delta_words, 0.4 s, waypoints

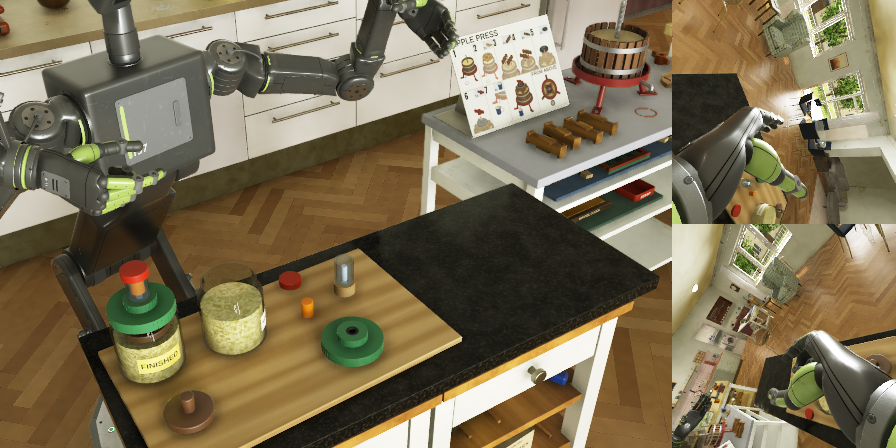R -274 494 903, 76 9 64, 60 26 -75, 31, tips 15 15 124, 15 78 125, 6 43 74, -10 40 66, -21 39 60. L 154 453 1338, -25 -4 -97, -87 -42 25, 96, tips 15 12 123, 21 -106 124, 4 -106 125, -13 -107 122, -28 -104 102. Base. Camera 888, -1 56 83, 100 2 0

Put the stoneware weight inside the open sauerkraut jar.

R right 10 down 76 near 36 tipnear 12 ccw 1 tipleft 10 close 14t500511499i500487499m500500500r500500500l501500500 L right 0 B500500500
